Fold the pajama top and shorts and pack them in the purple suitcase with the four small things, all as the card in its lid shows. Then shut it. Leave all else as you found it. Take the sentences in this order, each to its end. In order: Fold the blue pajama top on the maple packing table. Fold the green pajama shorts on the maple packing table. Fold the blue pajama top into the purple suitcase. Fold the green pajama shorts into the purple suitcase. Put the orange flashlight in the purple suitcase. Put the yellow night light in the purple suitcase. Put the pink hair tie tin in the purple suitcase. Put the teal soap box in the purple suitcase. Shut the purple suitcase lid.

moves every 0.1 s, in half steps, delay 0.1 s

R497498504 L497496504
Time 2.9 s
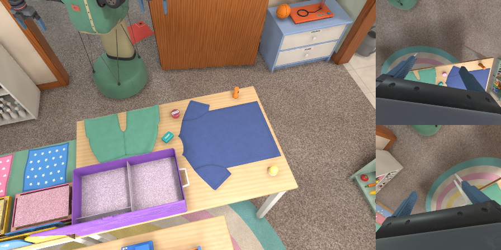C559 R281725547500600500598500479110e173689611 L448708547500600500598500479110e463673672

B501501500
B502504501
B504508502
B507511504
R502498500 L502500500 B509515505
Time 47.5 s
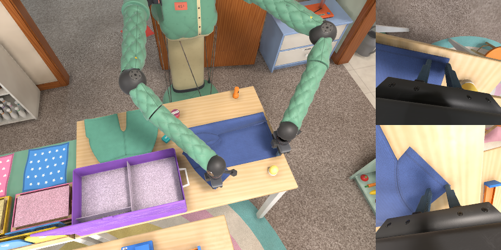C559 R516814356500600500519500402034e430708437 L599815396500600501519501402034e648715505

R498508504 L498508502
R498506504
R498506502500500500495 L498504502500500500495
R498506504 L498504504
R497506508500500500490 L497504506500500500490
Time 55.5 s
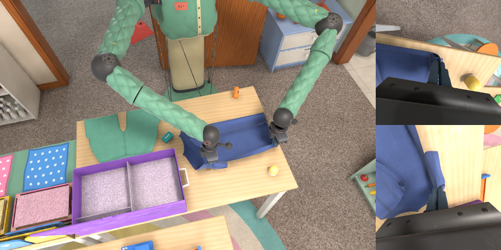C559 R512795376503599484518484403003e408684438 L597809404503599485518485403004e657711515

R485482561494500497500e480488504 L497492516490500497500
R487486561494500497500 L495492516492500499500
R485492561492500499500 L495494516492500499500
R485498563492500499500 L494496518492500497500
R487504561492500497500 L494498518492500497500
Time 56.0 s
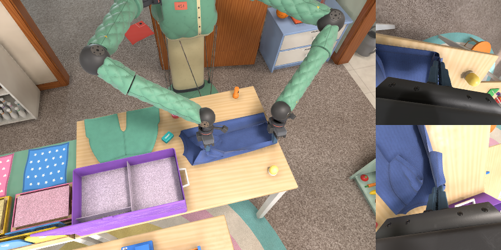C559 R509791392504597477518476405003e400677440 L597807408504597477518477404004e660710520

R487508559492500497500 L495498516492500497500
R487514557492500499500e496508500 L497500516492500499500
R487518555492500499500e502510498 L497502516492500499500
R490522549494500499500e504516496 L495504514490500497500
R490522543494500499500e504522496 L495504512492500497500
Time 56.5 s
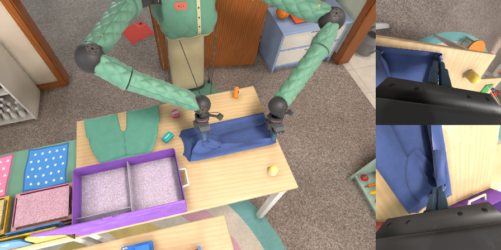C559 R506794408506595469518468407003e395676441 L596808412506595470518470406004e663711525

R492514527e506520497 L497502508496500500500
R495506512498500498500e502514498 L498500504498500500500
hold
L498496502
hold
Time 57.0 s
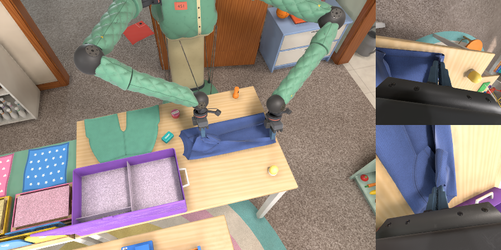C559 R505798414507594466517465408003e394678441 L595809414507594466518466408004e664712526

hold
hold
L500498502
hold
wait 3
R495512512496500500500 L497500506496500498500
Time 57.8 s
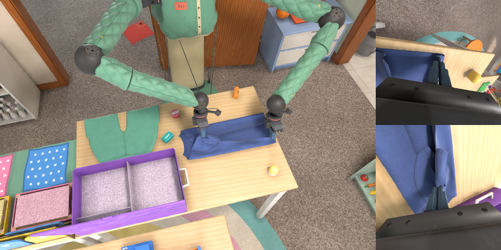C559 R505797413507594466517465408003e394678441 L596809414507594466518466408004e664712527

R492530521492500499500 L495504510492500497500
R492540523492500499500 L495508510492500499500
R497538516492500497500 L497508508492500499500
R497542510490500497500 L497510506490500497500
R498538504492500499510e519534494 L498510504492500497508
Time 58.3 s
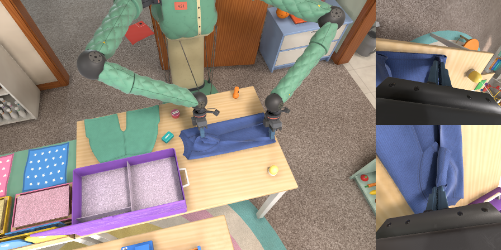C559 R504807417508591460517459410003e395685440 L595812415508591460517460410004e665714529

R497522506496500500500 L497502506
R497502510498500500522 L497494510498500500518
R495496516 L495492514
R495490514 L495490514
L497492510
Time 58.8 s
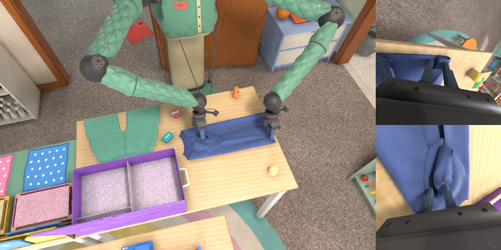C559 R504810420508590457517457411025e396689440 L595812417508590458517457411024e665714531

R498498504
hold
hold
hold
hold
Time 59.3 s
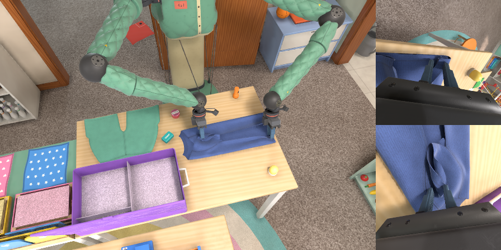C559 R504810420508590457517457411025e395689440 L595812418508590458517457411024e666714531

R499498514 L497494508
R502500526 L495494514
R503502532 L494494518
R505500537 L494490518
R505498535 L494484518
R503496534e512504495 L492478517
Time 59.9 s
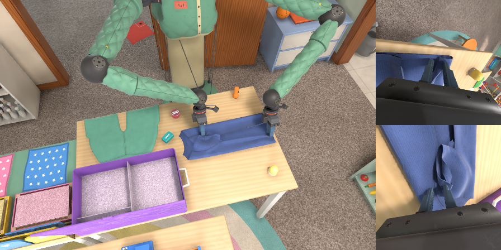C559 R505811426508590457517457411025e396691440 L594811421508590458517457411024e667713533

R501492534 L492470517
R497484532 L493460515
R494470528 L489448509
R490456521 L484436505
R487440517e486462505 L480426500e497472486
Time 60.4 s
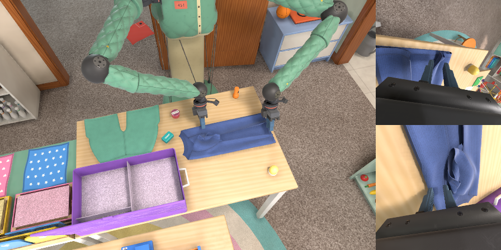C559 R505808435508590457517457412025e396689440 L593802425508590458517457411024e669710536

R485436513e484454505 L480426498
R489458507 L486452499
R496486504
hold
hold
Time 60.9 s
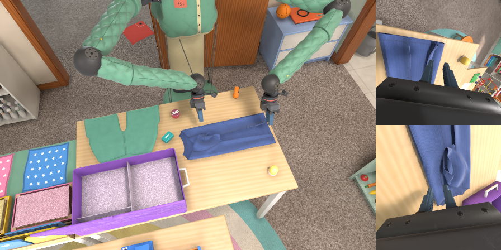C559 R503796438508590457517457411025e393681441 L589788425508590458517457411024e669704535

hold
hold
R496496504 L494494503
hold
hold
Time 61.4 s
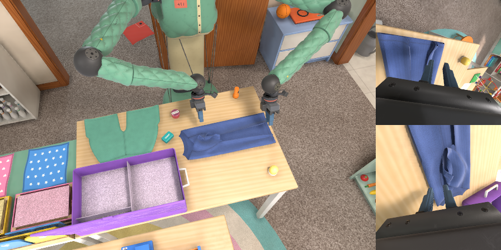C559 R503796437508590457517457411025e392681441 L589789424508590458517457411024e669704535

hold
R505500464508500501496 L507512485510500501496e488516475
R512502429518500504493 L515528467518500504493e479518458
R513504421524500504500 L517534461522500506500
R512502427524500504500 L517530465522500504497
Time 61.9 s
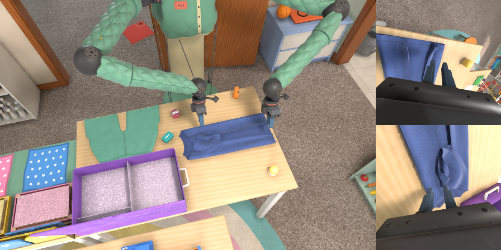C559 R504797430506593463517463409025e393680441 L591792421507593464517463409017e667706532

R509506439522500504496 L514530473522500504500
R508506451522500504493 L512528481522500504496
R505508462522500502500e527520492 L509526487522500504500
R502512474520500502500 L507528491522500504500
R500520482516500503500 L506530495518500504500
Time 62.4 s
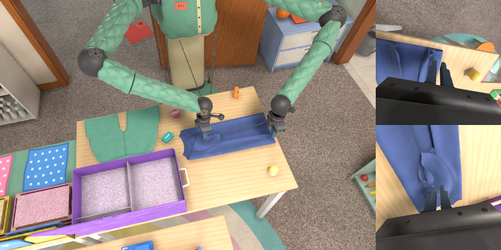C559 R507799413503599485518484403011e397681440 L595801413503599485518484403010e662708522

R499528488512500503500 L504532496510500501500
R499532490508500501500 L504530498508500501500
R499536494506500501500 L502530500508500501500
R498534498508500503500 L500524500508500501500e476516470
R498524500508500501500 L500514502508500501500
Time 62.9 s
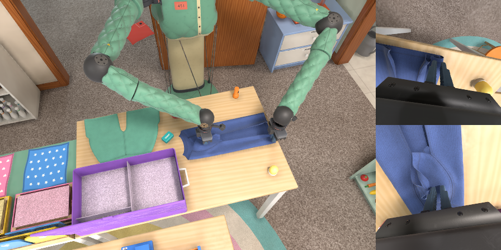C559 R507808409501600496519496402011e401688439 L597811412501600497518497402010e658712517

R497512506504500500500 L497506506
R495504516 L495502514
R494500528 L494498522
R491498535 L496498526
R491498537e502504498 L494498528
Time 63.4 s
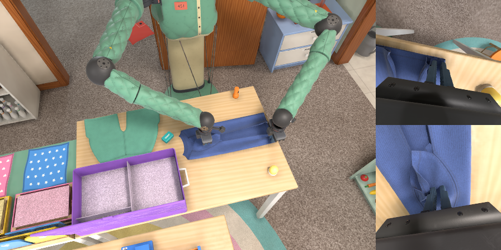C559 R507812412500600500519500402011e401691439 L596814414500600500519500402010e657713516

R493500538e502504496 L492498527
R495500538e502506496 L492498525
R493500538 L494498526
R495496538 L496496524
R495498540 L496498524
